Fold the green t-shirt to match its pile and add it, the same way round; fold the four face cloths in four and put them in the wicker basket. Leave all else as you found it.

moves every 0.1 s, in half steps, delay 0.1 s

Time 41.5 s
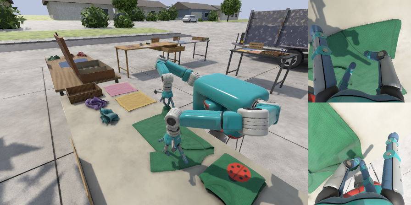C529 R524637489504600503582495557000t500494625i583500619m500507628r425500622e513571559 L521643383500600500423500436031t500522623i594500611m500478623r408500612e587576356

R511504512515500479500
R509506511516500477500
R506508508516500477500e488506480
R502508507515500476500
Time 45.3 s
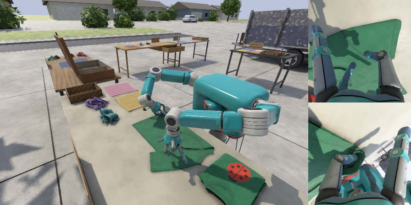C529 R515649486558571540558429540022t500483623i595500610m500518623r404500609e502589531 L521643383500600500423500436031t500522623i594500611m500478623r408500612e587576356

Ri503500497
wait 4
R500498500497500503500 Lt500496500i502500498m500504500r496500496
R498498499495500506500 L500498500
R497496495491500514500 L497498497t500497500m500502500
R494496492486498520500 L495498496500498500500t500491496i502500498m500513494r497500497
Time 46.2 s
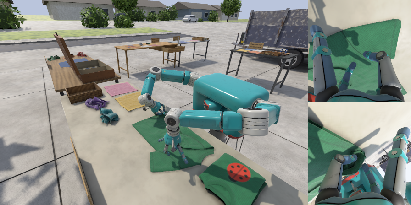C529 R515649485557573539560431542021t500483623i594500610m500517623r404500609e502588532 L521643383500600500423500436026t500519623i594500611m500480623r408500612e587576356

R491498489482500524500e506474518 L494496495t500499500i503500497m500502500r496500496
R486500488481500529500e506476521 L492496494t500491496i502500498m500513494r497500498
R486500488480500530500e506480524 L490496494499498502500t500504502i503500497m500496502r496500496
R485500490478500529500 L488496493t500503502i502500498m500495503r497500497
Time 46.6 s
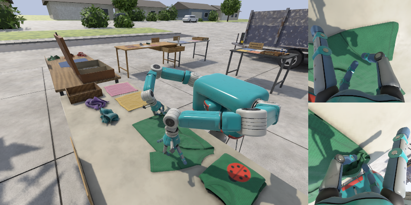C529 R512650483542586530570448549021t500483623i594500610m500517623r404500609e503584535 L519643381500600500424500435014t500514621i593500611m500487621r408500612e586577357

R485502490480500527500 L488498490500498500500i502500498m500493504r497500497
R485504487481500526500 L485498487
R485504487482500524500 L483498489500498500500i504500496r499500499
R483504489484500526500 L485496490
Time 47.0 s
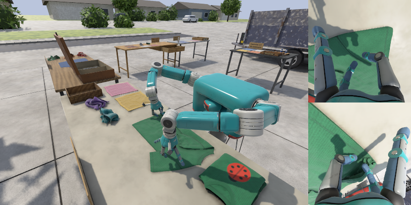C529 R508651480523596516578472555021t500483623i594500610m500517623r404500609e504581541 L516643379500600500425500434020t500517623i592500613m500483623r404500609e585578358

R482504490484502526500 L485496490499498502500
R482502487484502523500 L485496490
R476500485487500515500 L485498490500498500500
R473498482494500508500 L486498488
